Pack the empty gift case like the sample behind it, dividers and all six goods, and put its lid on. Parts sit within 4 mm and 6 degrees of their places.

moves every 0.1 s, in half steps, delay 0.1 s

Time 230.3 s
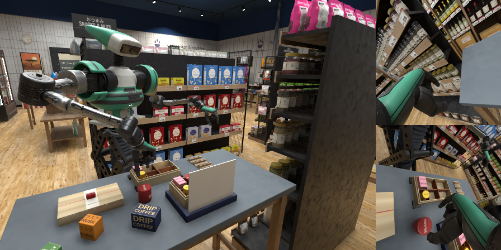C516 R456599423513598486522510597048t515504624i515589625m506544574r490540566l479539560e372516412 L546585577530594484417534545027t515482625i515424626m506457574r490460566l479461559e440559639

R526516397496498471500
R526524397502498478500
R526530399507498485500
R527532405508498489500e573530502
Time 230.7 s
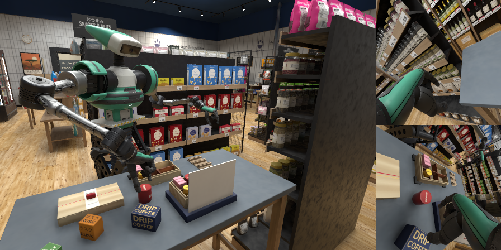C516 R462604402530595488522506597048t515504624i515589625m506544574r490540566l479539560e377521413 L546585577530594484417534545027t515482625i515424626m506457574r490460566l479461559e440559639

R523528423507498493500e572528508
R517520444505498495500e559530510
R508510471
R502504490
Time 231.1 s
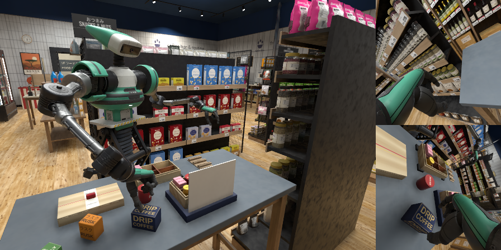C516 R466608390534594493521500598048t515504624i515589625m506544574r490540566l479539560e389526414 L546586577530594484417534545027t515482625i515424626m506457574r490460566l479461559e441559639

hold
hold
hold
hold
hold
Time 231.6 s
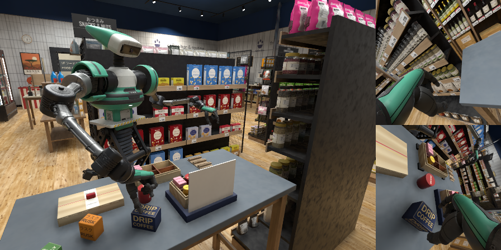C516 R466608390534594492521500598048t515504624i515589625m506544574r490540566l479539560e389526414 L546585577530594484417534545027t515482625i515424626m506457574r490460566l479461559e441559639

R496512501500502500500
R493524505e493518503
R493532505500502498500
R496530501
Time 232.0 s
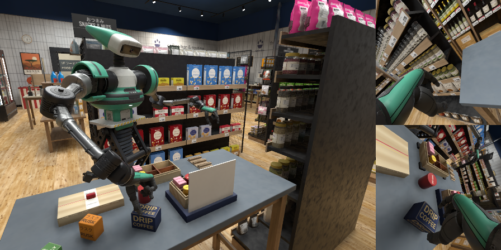C516 R465612391534594492522500597048t515504624i515589625m506544574r490540566l479539560e389529415 L546586577530594484417534545027t515482625i515424626m506457574r490460566l479461559e441559639

R500528500
R502524500
R500516500
hold
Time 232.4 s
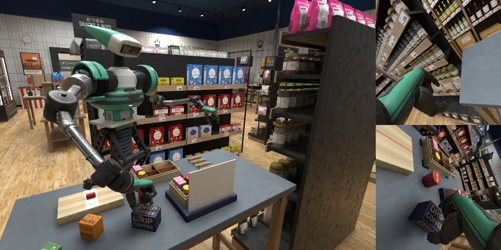C516 R465617391534594492522500597048t515504624i515589625m506544574r490540566l479539560e391532416 L546585577530594484417534545027t515482625i515424626m506457574r490460566l479461559e441559639

hold
Rt500504500i501497500
Rt500506500i501495500
Rt500506500i500494500
Rt500505500i500494500
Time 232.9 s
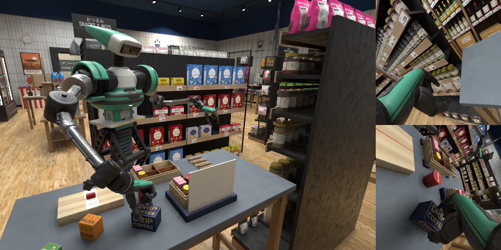C516 R465617391534594492523500597040t515509624i515584625m506544574r490540566l479539560e390532416 L546585577530594484417534545027t515482625i515424626m506457574r490460566l479461559e441559639

Rt500505500i500495500
Ri500495500
Rt500499500i499500500
Rt500507500i500492500m500500499r500500499l500500499
Rt501516498i502483498m500500497r500500497l500500497
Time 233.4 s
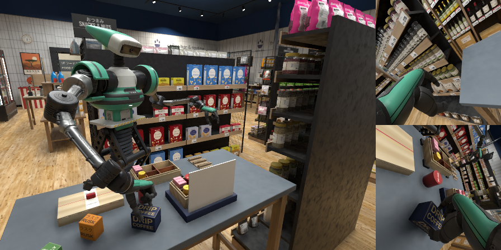C516 R465617391534594492523500597035t515512624i515580625m506544574r490540566l479539560e390532416 L546585577530594484417534545027t515482625i515424626m506457574r490460566l479461559e441559639

Rt502524497i503477496
Rm500500497r500500497l501500497
Rt501525496i502476495m500500497r500500497l501501497
Rm500500497
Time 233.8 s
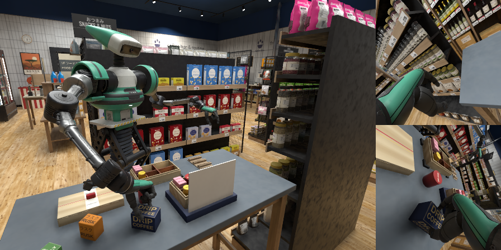C516 R465617390534594492523500597032t515514625i516579625m506544570r490540562l479539556e390532416 L546585577530594484417534545027t515482625i515424626m506457574r490460566l479461559e441559639

Rm500500497r500500497l500500498
Rt502524495m500500497l500500498
R500496500m500500497r500501497l500500498
R500480500
R500458502m500500497l500501498
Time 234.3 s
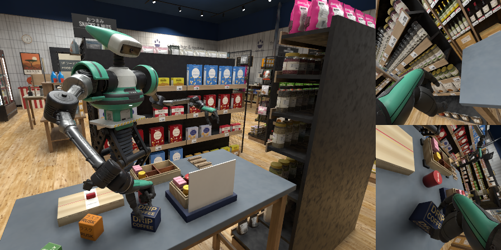C516 R465617391534594492523500597032t515515624i515579625m506544565r491541558l479540553e390531415 L546585577530594484417534545027t515482625i515424626m506457574r490460566l479461559e441559639

R500430502m500501498r499501499
R499412506502504500500
R495410524502518500500
R490424549502534500500r500501499l500501499
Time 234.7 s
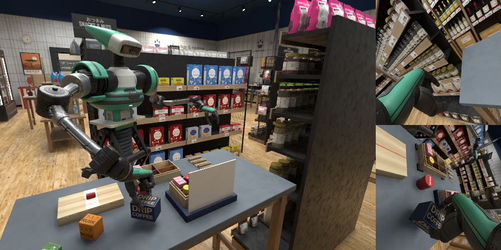C516 R465602391534594491525500597032t515515624i515579625m506545563r490542557l479541551e380524413 L546585577530594484417534545027t515482625i515424626m506457574r490460566l479461559e441559639

R483454574502550500500
R482480590502560498500
R484494591502560498500
R486494585502556498500
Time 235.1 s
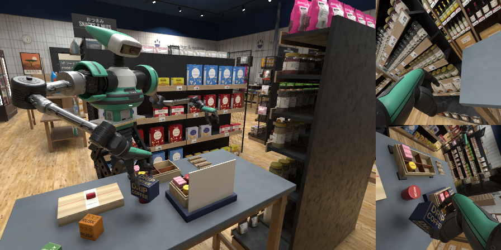C516 R461594408526594477563501578032t515515624i515579625m506545563r490542556l478542551e360518415 L546585577530594484417534545027t515482625i515424626m506457574r490460566l479461559e441559639

R489494577504550499500
R490496571504544499500
R491498566504542499500
R492500564504542499500
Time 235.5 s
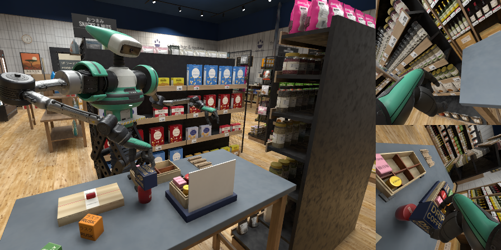C516 R459594420519594471583501556032t515515624i515579625m506545563r490542556l478542551e353516417 L546585577530594484417534545027t515482625i515424626m506457574r490460566l479461559e441559639

R496498564502542500500
R500498565502544500500
R503498568502550500500
R507498579502558500500e577518482
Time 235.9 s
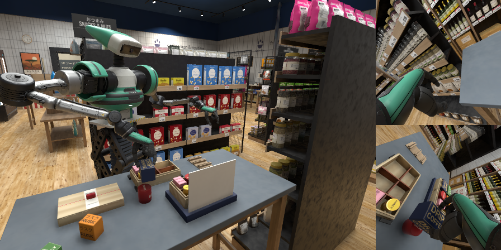C516 R458594433509594467596500527032t515515624i515579625m506545563r490542556l478542551e357518415 L546585577530594484417534545027t515482625i515424626m506457574r490460566l479461559e441559639

R514496586500566500500e616532482
R522494588500568500500e648544492
R525498590502570502500e668556508
R527498589500568502500e675558532
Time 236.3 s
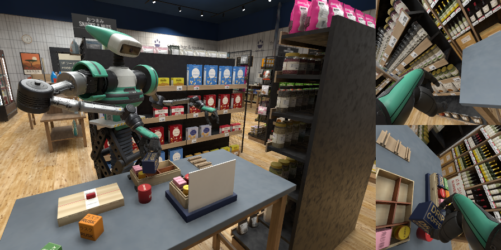C516 R460593451494594467598499482032t515515624i515579625m506545563r490542556l478542551e384526414 L546585577530594484417534545027t515482625i515424626m506457574r490460566l479461559e440559639

R526498589500568502500t501523496r500501500e667560555
R525498590502568502500e653556575
R525500592501568504500e655512585
R522502588501566504500e652454589
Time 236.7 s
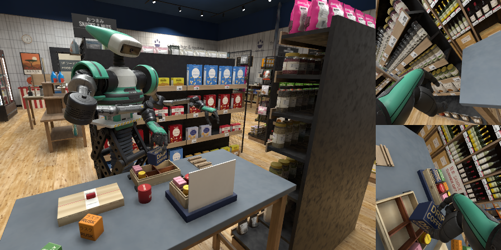C516 R465592470480594474578500438032t515514624i515579625m506545563r490543556l478542551e416535427 L546585577530594484417534545027t515482625i515424626m506457574r490460566l479461559e441559639

R519508569499554504500e623430581
R512524541499534504500e573450555
R505530515500516502500e534482533
R500520502e512496512
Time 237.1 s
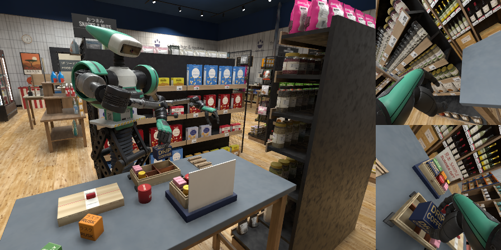C516 R468596482471594481555500416032t515514624i515579625m506545563r490543556l478542551e434526439 L546586577530594484417534544027t515482625i515424626m506457574r490460566l479461559e441559639

hold
hold
R500498500
hold
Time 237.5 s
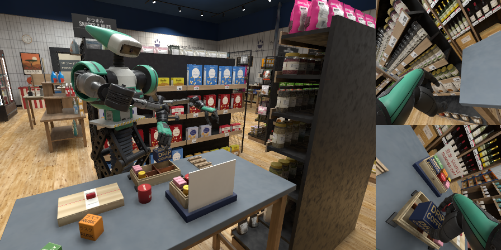C516 R468597482471594481554500416032t515514624i515579625m506545563r490543556l478542551e434526440 L546585577530594484417534545027t515482625i515424626m506457574r490460566l479461559e441559639

hold
hold
R502508500497504506500e508500510
R504518501494506509500e517496520
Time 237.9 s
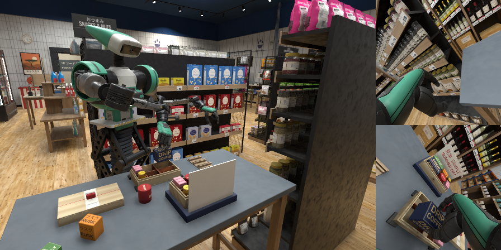C516 R468597482471594481554500416032t515514624i515579625m506545563r490543556l478542551e434526440 L546585577530594484417534545027t515482625i515424626m506457574r490460566l479461559e441559639

R504530501495504507500t500523496e520494524
R504540501497502504500e516496521
R500548500e511504516
R500548498
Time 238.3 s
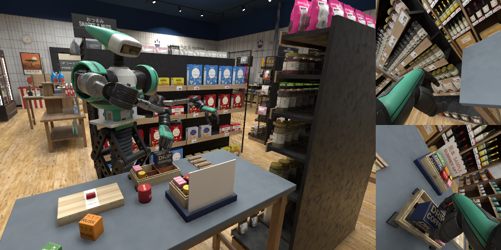C516 R469604482466592479551500414032t514514624i515578625m506545563r490543556l478542551e438525445 L546586577530594484417534545027t515482625i515424626m506457574r490460566l479461559e441559639

R498544500
R500536500
R500526500
R500518500
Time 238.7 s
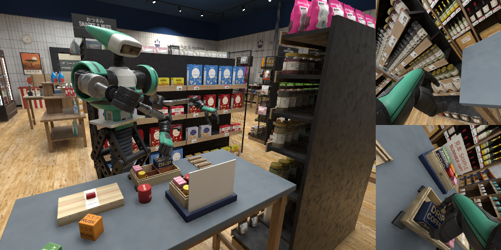C516 R469613482466592479551500414032t514514624i515578625m506545563r490543556l478542551e438529447 L546585577530594484417534545027t515482625i515424626m506457574r490460566l479461559e441559639

R500510500
hold
hold
hold
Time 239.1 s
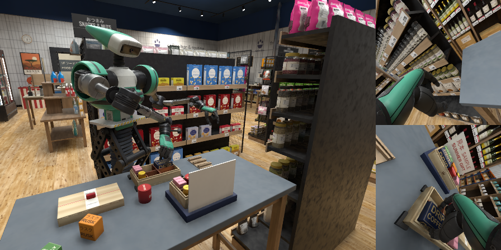C516 R469615482466592479551500414032t514514624i515578625m506545563r490543556l478542551e438530447 L546585577530594484417534545027t515482625i515424626m506457574r490460566l479461559e441559639

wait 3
Rt501512499i501488499
Rt501500500i500499500
Rt500499500i500501500
Rt500499500i500501500
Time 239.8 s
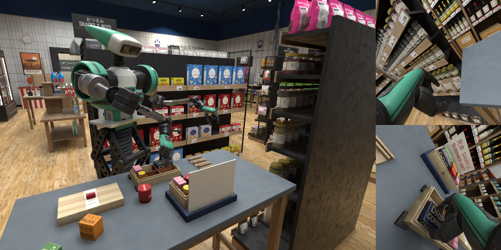C516 R469615482466592479551500414036t515512625i515580626m506545563r490543556l478542551e438530447 L546585577530594484417534545027t515482625i515424626m506457574r490460566l479461559e441559639

Rt500499500i500502500
Rt500498500i500502500
Rt500494500i500506500m500499504r500498503l500499503
Rt500496500i500504500m500500506r500499503
Rm500500506r500498506l501498506
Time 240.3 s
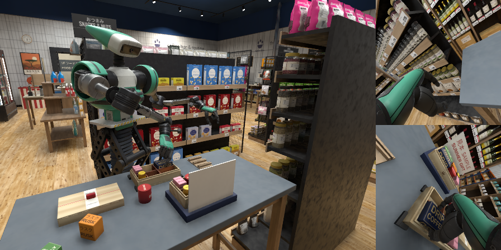C516 R469615482466592479551500414042t514508625i515585626m506544565r490542558l478541552e438530447 L546585577530594484417534545027t515482625i515424626m506457574r490460566l479461559e441559639

Rm500500506r500500504l500499503
R500488500m500499505r500500504
R500468500r500500502l500500502
R496446491500502498500t500494500i500507500r500500502e496464481
